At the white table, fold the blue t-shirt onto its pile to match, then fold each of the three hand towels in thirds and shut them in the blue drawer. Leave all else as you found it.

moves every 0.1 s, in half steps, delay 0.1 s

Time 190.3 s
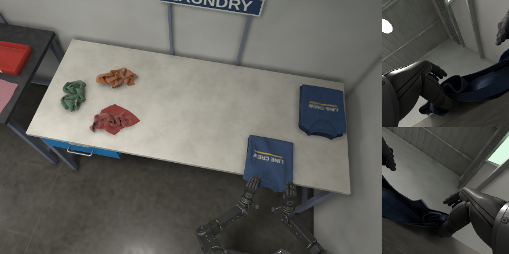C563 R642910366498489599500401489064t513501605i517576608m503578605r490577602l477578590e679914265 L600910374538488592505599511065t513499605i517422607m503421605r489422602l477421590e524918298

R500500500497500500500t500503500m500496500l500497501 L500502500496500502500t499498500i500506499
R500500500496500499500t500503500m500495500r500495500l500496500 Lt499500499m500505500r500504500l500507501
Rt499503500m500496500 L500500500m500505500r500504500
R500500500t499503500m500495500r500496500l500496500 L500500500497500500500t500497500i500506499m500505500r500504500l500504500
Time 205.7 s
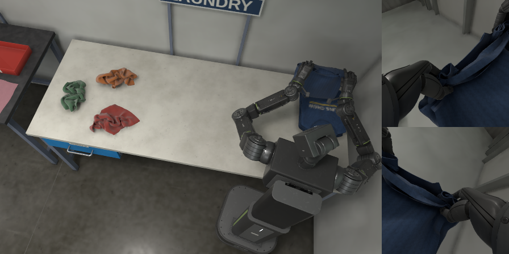C563 R709813490516531594505405531000t519546599i517570608m501544607r489556603l477558592e732846377 L667812506553530580483595475002t515468604i518453606m504453605r489458603l477459592e575853444

hold
hold
hold
R512500507497500500500 L514500505499500502500
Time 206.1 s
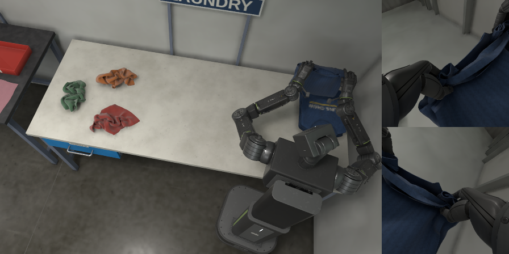C563 R708813490516531594505405531000t519546599i517570608m501544607r489556603l477558592e732846377 L667812506553530580483595475002t515468604i518453606m504453605r489458603l477459592e575853444

R527500518 L526502512496500502500
R539502524494500501500 L538502516495498504500
R544502528494500501500 L541502518495498504500
R544502528493502502500 L543502519495498504500
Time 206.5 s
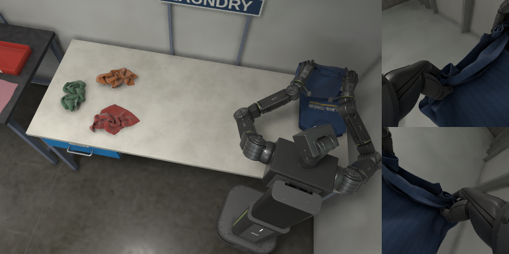C563 R713813493516533593505406533000t519546599i517570608m501543607r489556603l477558592e732844378 L672813508552532579482595473002t515468604i518453606m504453605r489458603l477459592e580852445

R544502528493502502500 L543502519495498504500
R544502528493502502500 L543502519495498504500
R544500528494502501500 L541502518495498504500
R544502528494502501500 L541502518494500505500
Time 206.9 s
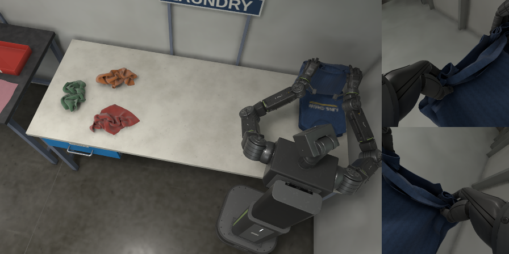C563 R719814497516536592506407536000t519546599i517570608m501543607r489556603l477558592e732842380 L678814511550535579481594470002t515468604i518453606m504454605r489458603l477459592e586850445

R544500528494500501500 L541502518492500504500
R544502528493500502500 L541502518
R544500528493500502500 L543502519495498504500
R544502528493502502500 L543502519495498504500e548468503
